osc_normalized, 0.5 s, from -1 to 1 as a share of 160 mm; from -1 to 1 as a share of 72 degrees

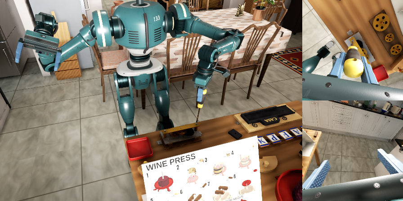R 402 -468 474, 90 -17 -41, 3 -90 43, 110. L 488 160 249, 2 0 -100, 71 -71 1, 32. Base. Camera 1154 -261 816, -76 21 -61, 28 96 -1

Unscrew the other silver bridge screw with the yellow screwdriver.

[0.000, 0.000, 0.000, 0.000, 0.000, 0.000, -1.00, 0.000, 0.001, -0.020, 0.005, -0.004, -0.713, 1.00, 0.000, 0.000, 0.000]
